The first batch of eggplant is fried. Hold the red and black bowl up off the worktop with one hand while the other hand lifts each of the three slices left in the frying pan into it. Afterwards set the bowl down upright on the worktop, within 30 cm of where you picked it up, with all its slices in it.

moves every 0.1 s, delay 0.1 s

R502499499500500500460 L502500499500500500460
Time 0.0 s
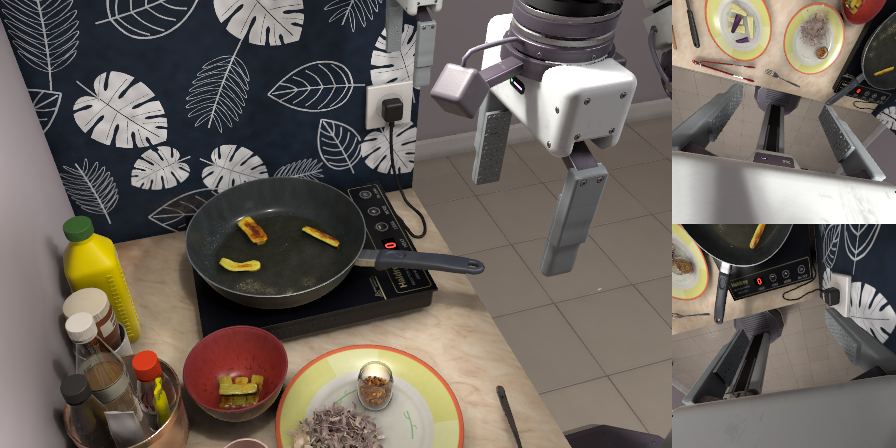C541 R525606460500600500473500596104e583531483 L536582345500600500473500596104e601524343

R500501498499500502460 L499504500500500501460
R498504496497501505460 L494510501500499503460e495503487
R496507494495502508460e509508518 L486520503500498505460e491506475
R495509492494502511460e512511523 L479530505500497508460e485512468
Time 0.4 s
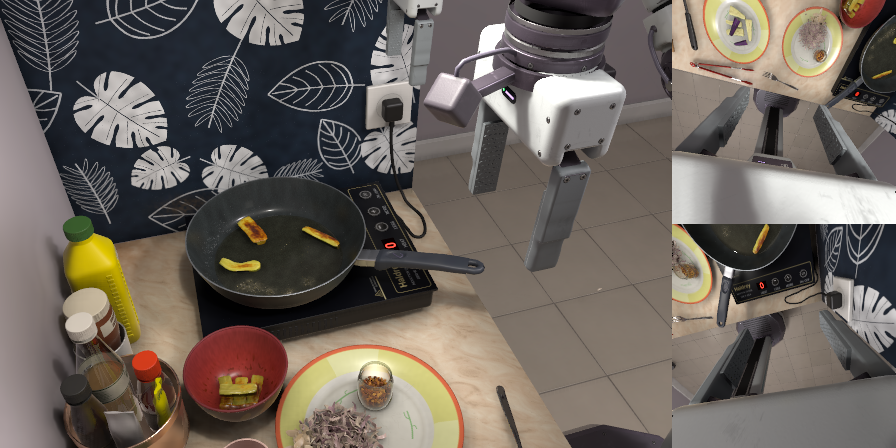C541 R524608459496600497473502596084e583532485 L534585345498600500472500596081e600524341

R494511491493502513460e511518529 L473536506500497510461
R493513490492503514463 L469539507500497512500
R492513490491503515500 L467541509500496512500
R492513490491503515500 L467542509500496512500
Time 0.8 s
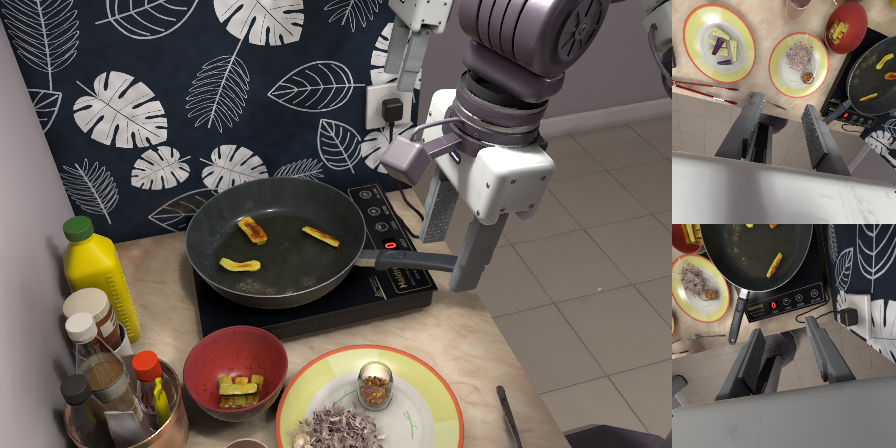C541 R521613456477597488476507597048e588539497 L522600348484599499468496595045e594530327

R492512490491503516500 L467543509500496513500
R492512489491503515500 L468541508500496513500e474534490
R492512489491503515500 L468542508500497512500e470543491
R492512490491503515500 L468542507499497512500e469549493
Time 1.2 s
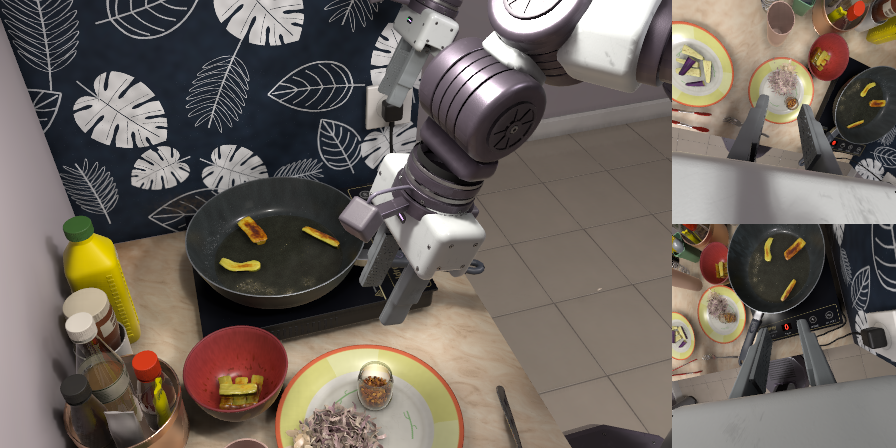C541 R516619452456587477478514597034e592553509 L507618352468595497463490593038e584542322

R492512490491502516500 L467543507499496512500e472551497
R492513490491502516500 L467542508499496513500e475551502
R493512490491503515500 L469541508499496513500e479547506
R493511490491503515500 L470541507500496512500e483544508
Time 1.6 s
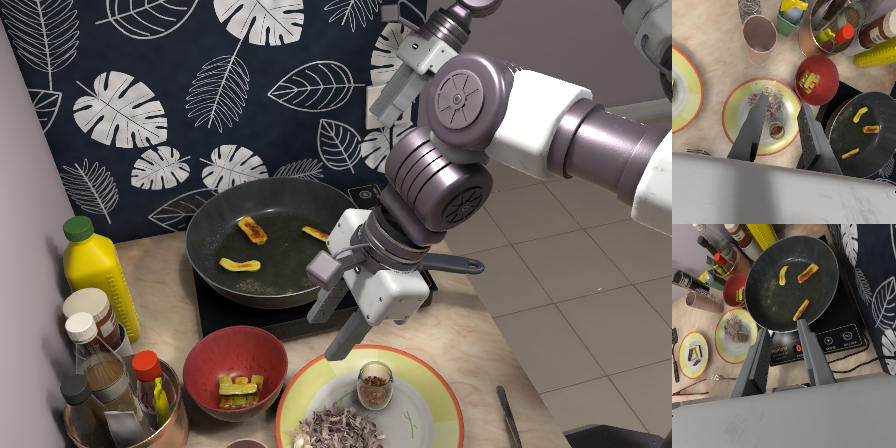C541 R512624448437571469478522595034e593573518 L493636356453588494460485591038e572562320

R493511489491503516500 L470543507500496513500e485545510
R493512489491503515500 L470543507499496514500e487551510
R493511491491503514500e507577498 L472543506499496514500e489557508
R494510493492503513500 L475541505499497513500e494557507
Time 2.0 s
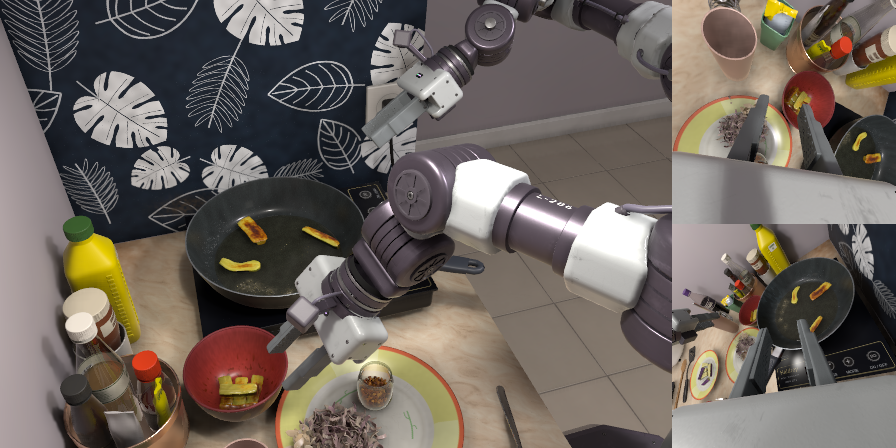C541 R509629443422551464476530592034e593600522 L480654359438578490458478588038e566581323

R496509493494503512500 L482535502499497512500e498551504
R497506494495502510500 L490523501499497509500e499537502
R499503496497501507500 L496512500500498506500e501523501
L499504500
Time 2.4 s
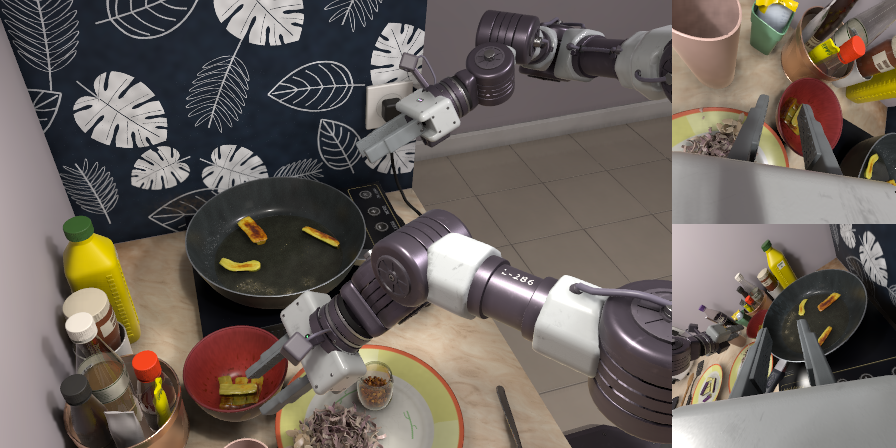C541 R506633441414535462474534590034e598628517 L473667360429569486457473586038e565601325

hold
hold
hold
L502499499
R502498499
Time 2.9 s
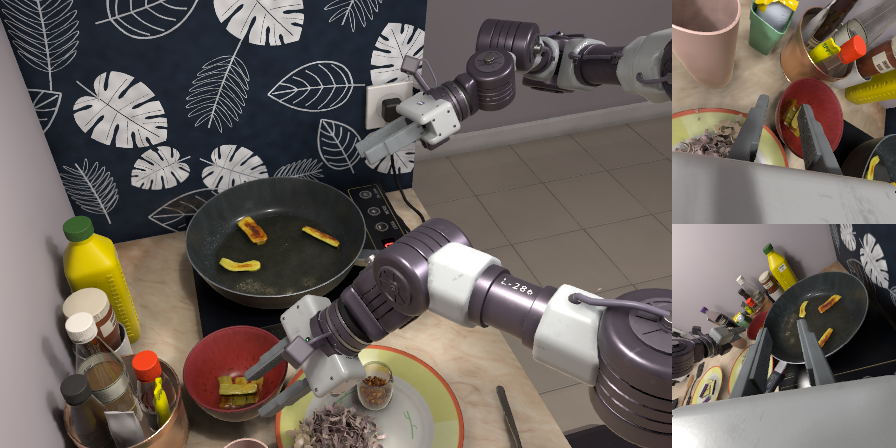C541 R506633441414534463474534590034e600633515 L472667360428568487458472586038e565603325

R503497499
hold
hold
R502498498500500499500 L501499500
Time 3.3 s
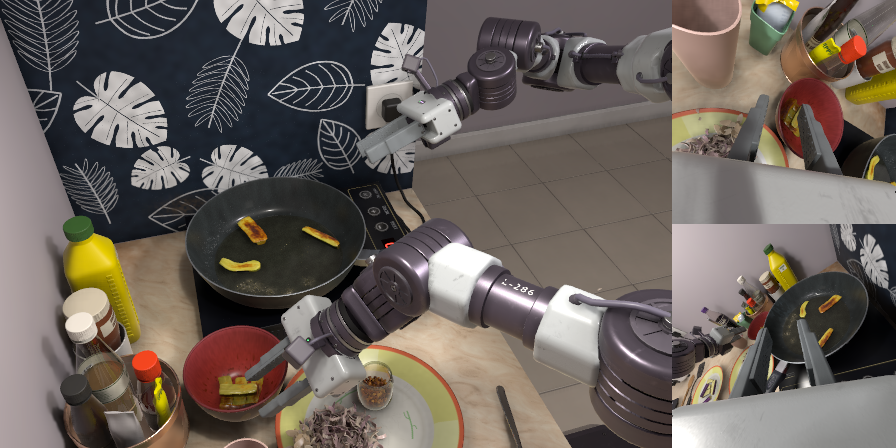C541 R506633441414534463474534590034e600633516 L472667360428568487458472586038e565603324

R501495495502500496500 L499502500
R500493494503501492500e471437511 L497506499e501509505
R500494496504502491500e468450503 L496508498e500512505
R500494498503502492500e470482491 L497508499500501500500e499511505
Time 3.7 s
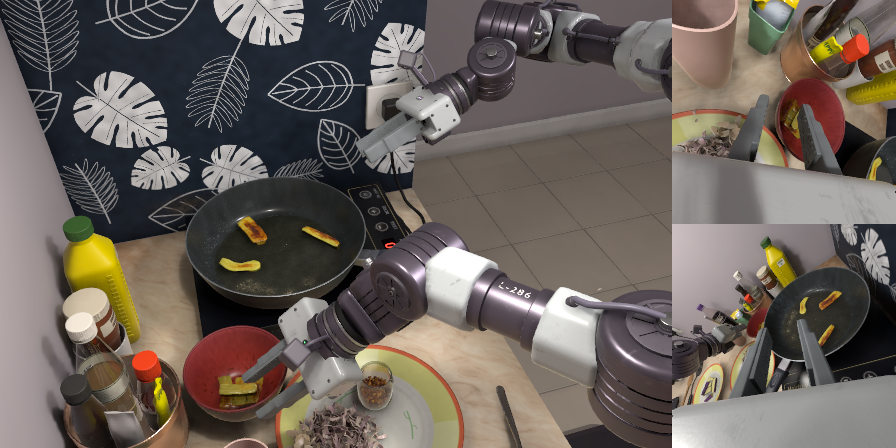C541 R506632439416541465478533592034e593619519 L471669360428568486458472586038e565604325

R500493497503501494500e469498485 L497507500
R500493496503500494500 L497506501
R500493496503500494500e473492486 L498506500
R500492496504501494500e474483488 L498507500
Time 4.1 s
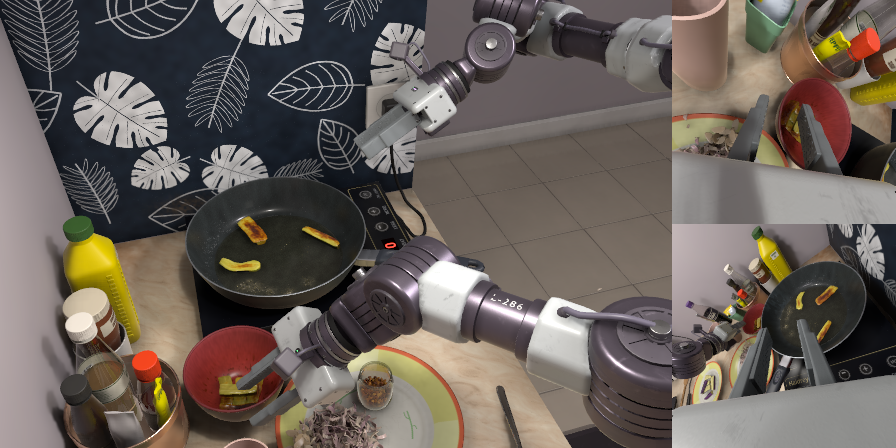C541 R505630438420550467482531593034e581613515 L469673360428568487459472587038e565608327

R500492494504501493500e476473489 L497507499
R500492495504501493500e482466491 L497507499
R500492495503501493500e487465494 L497507499
R500492497503501493500e490465493 L498507500e500504508
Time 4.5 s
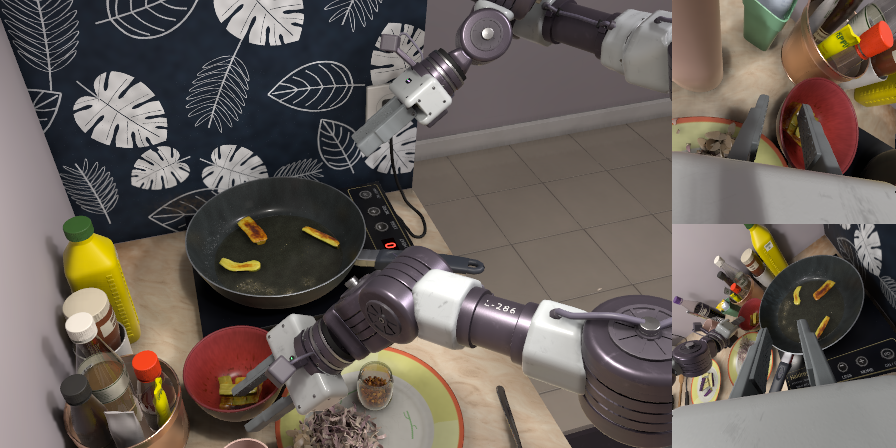C541 R505627437425560472486528595034e572603510 L467676360428568487458472587038e565610329

R500492496504501492500e490462491 L499506500e500506510
R500491496505502491500e490459490 L499505500
R500490496505502491500e490461486 L499504500
R500490495505502490500e491460483 L499503499500500500462
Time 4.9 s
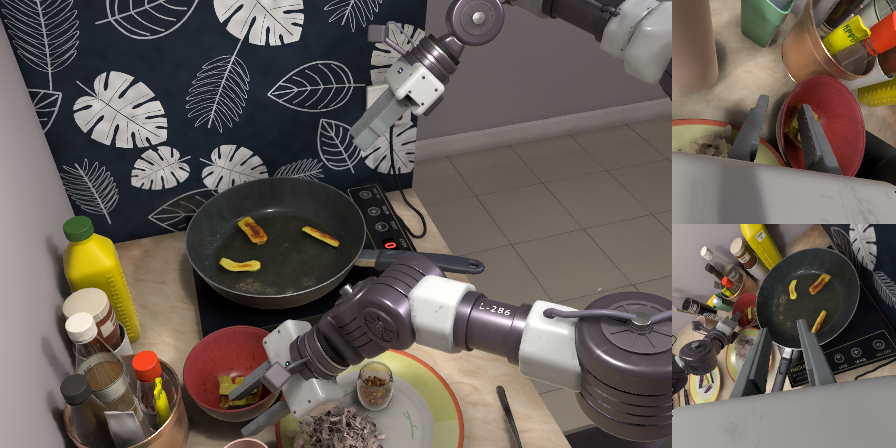C541 R504624435432570477492524597034e568586507 L466679361428568487458472587038e565611331

R500488494506502487500e489456476
R499485493508502484500e488451469
R499485492509503483500e488451463 L502499499
R497486492509503483500e489455459
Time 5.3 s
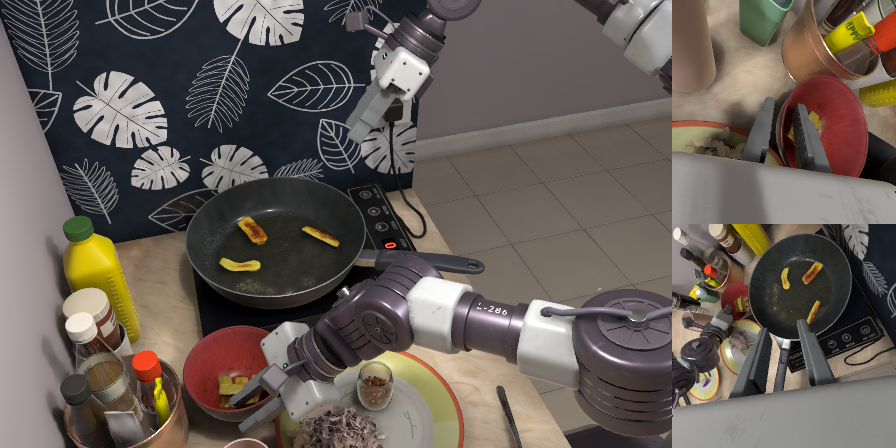C541 R503620433447584486498516599034e564568498 L465680361428568487458473587020e565612333

R493490492508503483500e487462455
R487498492507503485500e486471453
R478514492505503490500e485482457
R470527494503502495500e482498464 L502497500
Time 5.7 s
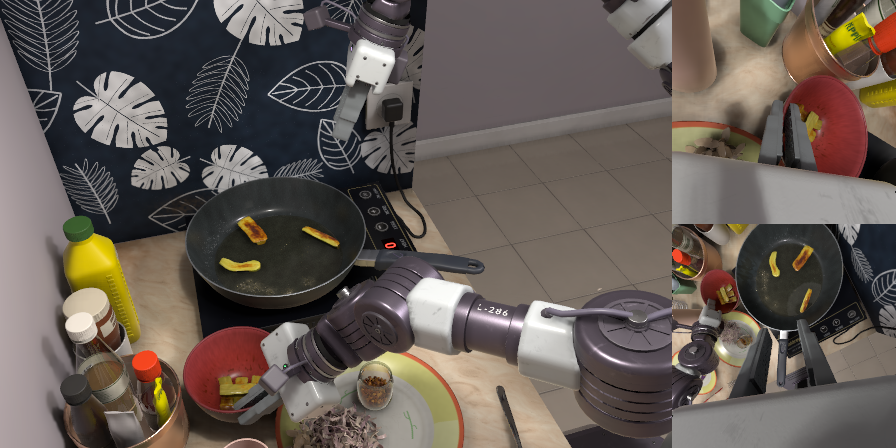C541 R498618430468595497505505600034e559551480 L465680361428568487458472587006e565612333

R465535496501501498500e477513471 L502492500
R463540496501501498500 L502484500
R462541495501501499500 L503472500500501501500
R463541494500501500500 L505465500500504500500
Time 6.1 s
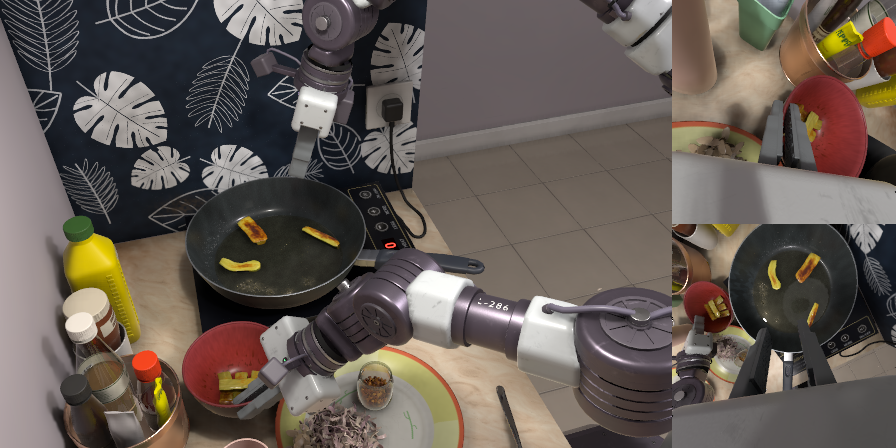C541 R483633428473596500507502600034e551554467 L465676361428568487459473587006e565610332

R465540494500501500500 L510465500500509500500
R466542495501501499500 L515471501501514500500
R471543495501501500500e479545463 L517481501501518500500
R477544494500501500500e483548466 L516490501501518500500
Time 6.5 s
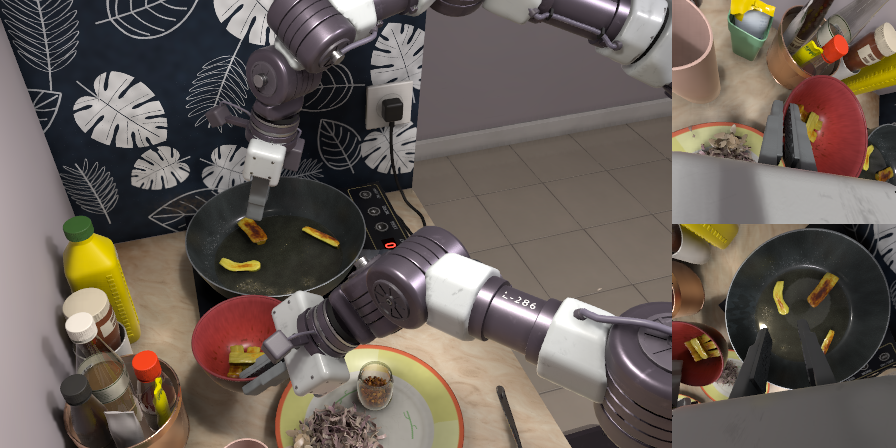C541 R467650426475597502509501600034e541567452 L469663361427568498472473592006e566603321

R483546497e487548466 L514495502500515500500
R488542497500501500500 L510498503500510500500
R493534498 L506498501
R498522499
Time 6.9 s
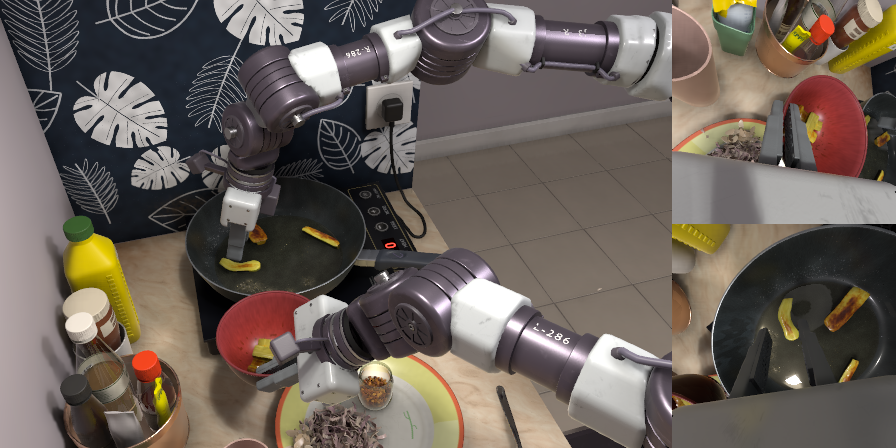C541 R459668425477597502510501599034e536584440 L474662362428568511490473596006e568601310

R501510500 L503498500501501500500
hold
hold
hold
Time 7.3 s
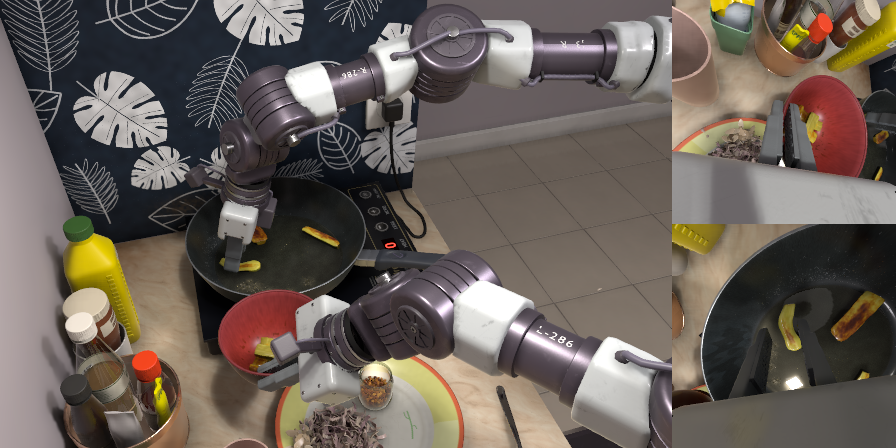C541 R458672425476597502510501599034e535589436 L474662362428568512491473596006e569601309

hold
R504500500
R506500500 L502498499e499497502
R507500500 L503498499
hold
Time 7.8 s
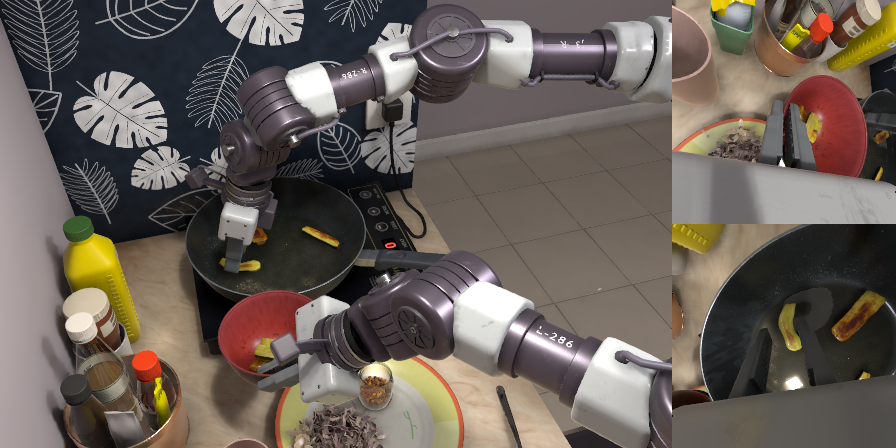C541 R458672425476597502510501599034e535589437 L474662362428568512491473596006e569600309

hold
hold
hold
R503500500500500500497
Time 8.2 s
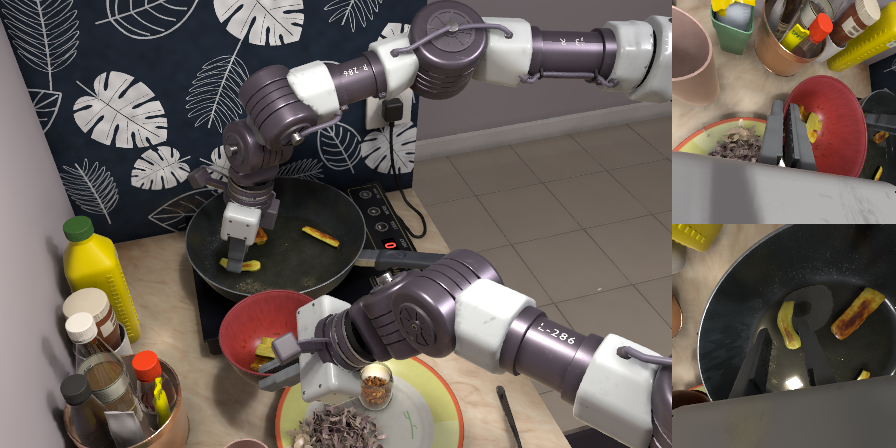C541 R459672425476597502511501599034e535589438 L474662362428568512491473596006e569600309

R503502502
R504503502501500500500
R504504502
R503505501
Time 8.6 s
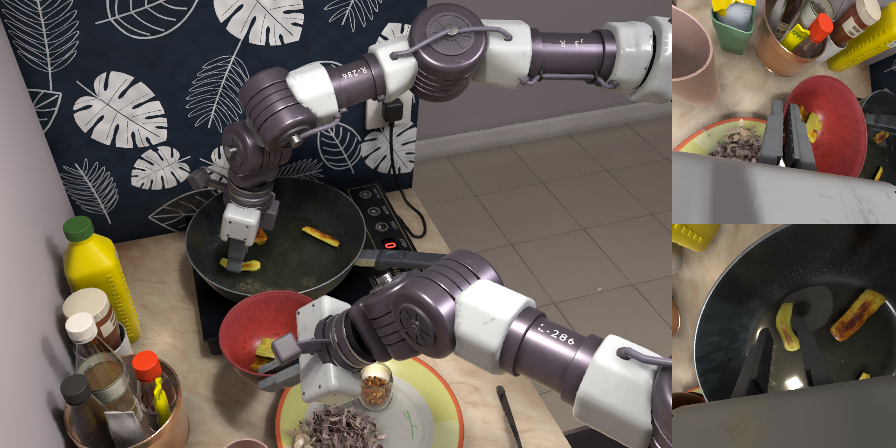C541 R459673425476597502511500599031e535590438 L474662362428568512491473596006e569600309

R503505500
R504504500
R504504500
R504505500
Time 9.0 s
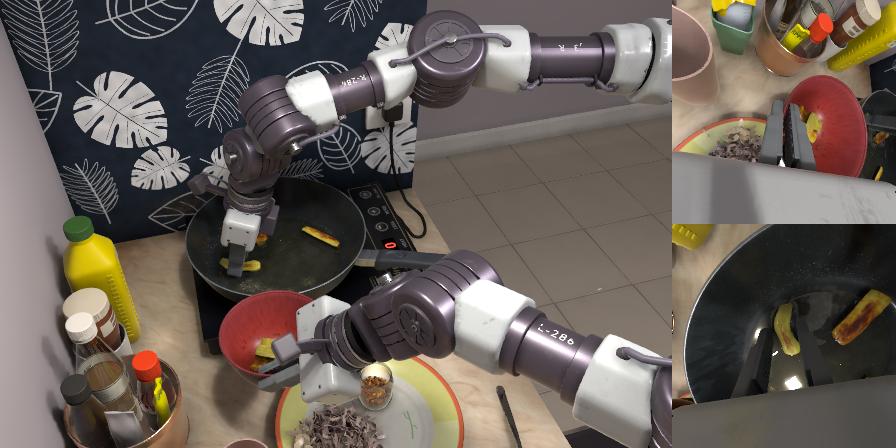C541 R459676425476597503511500599031e535592437 L474662362428568512491473596006e569600309

R504505500
R504505500
R504505500
R503498500
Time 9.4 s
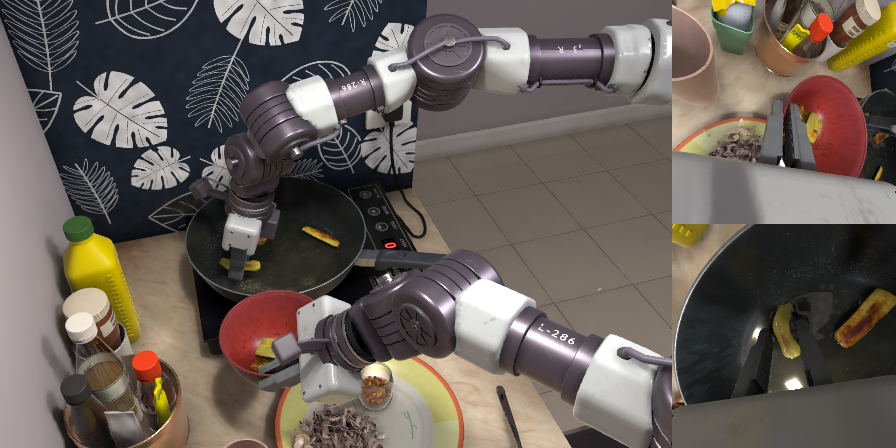C541 R459678425476597503511500599031e535593437 L474662362428568512491473596006e569600309

hold
hold
R505499500
hold
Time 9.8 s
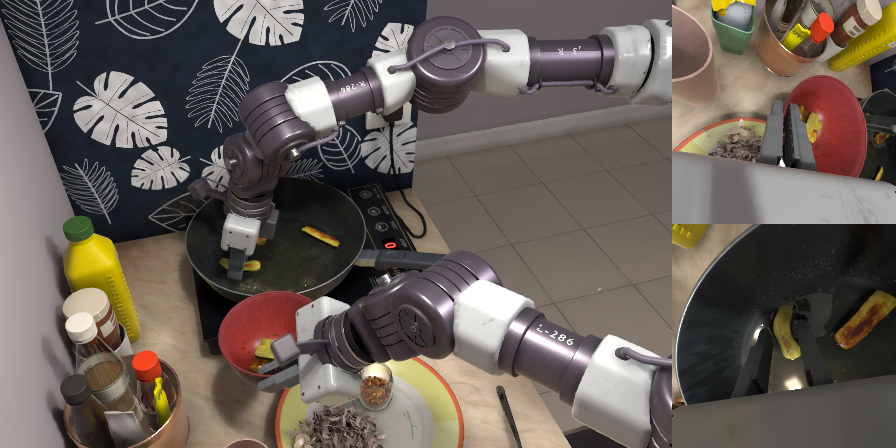C541 R458678426476597503510500599031e535593436 L474662362428568512491473596006e569600309

hold
hold
R503501500500500501490
R503502500
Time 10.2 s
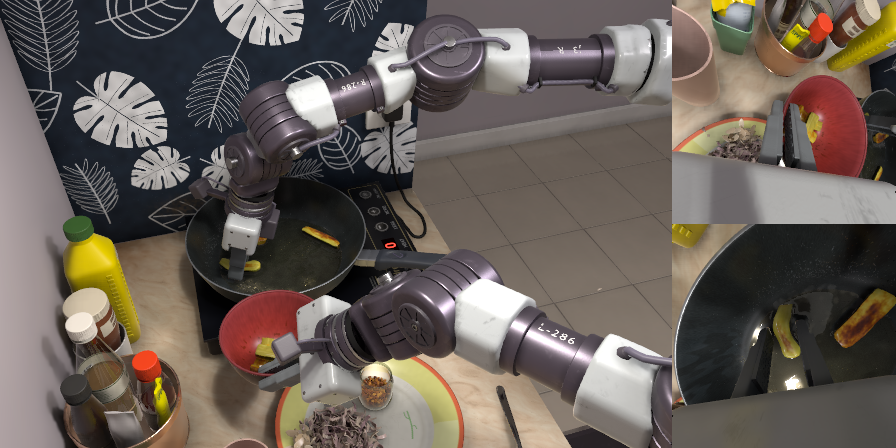C541 R459678426476597503511500599031e535593437 L474662362428568512491473596006e569600309

R503503501500500500490
R503502500500500500484
hold
hold
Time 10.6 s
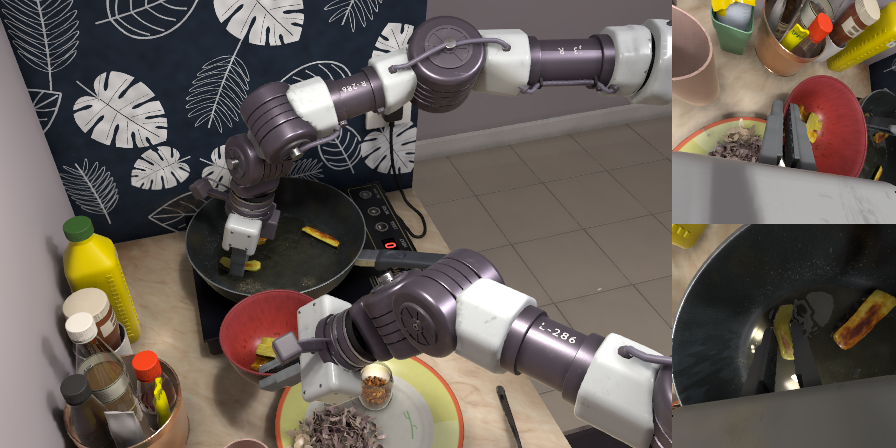C541 R459678426476597503511500599017e535594437 L474662362428568512491473596006e569600309

R504500500500500500497
hold
hold
hold
